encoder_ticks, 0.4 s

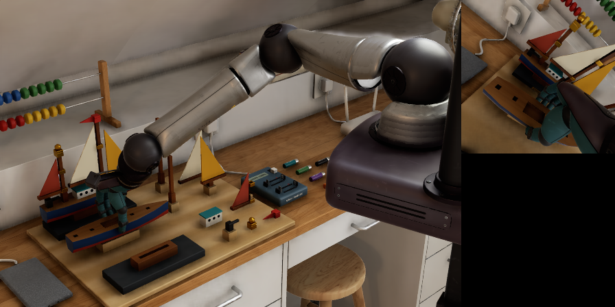R joints 23 98 61 76 45 -56 -84, 670 93 70, 0 0 -100, 95 -30 0, 49, tips 16 15 124, 21 79 125, 4 79 125, -13 79 122, -27 87 110. Torso joints 864. Base. Camera -260 1064 891, 48 -75 -45, -84 -54 -1
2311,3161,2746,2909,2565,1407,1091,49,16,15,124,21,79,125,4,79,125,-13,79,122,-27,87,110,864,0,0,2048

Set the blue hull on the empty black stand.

2323,3136,2767,2937,2584,1385,1075,34,17,44,117,20,62,122,4,70,123,-12,74,121,-27,88,110,863,0,0,2048
